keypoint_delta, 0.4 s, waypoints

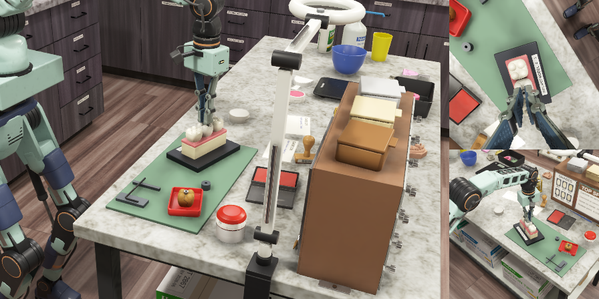R -17 581 1228, 2 100 0, -75 2 66, 7. Base. Camera 701, 3 48 88, 100 -5 0

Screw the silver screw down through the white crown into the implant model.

R499499500480500496521500502 B500500500
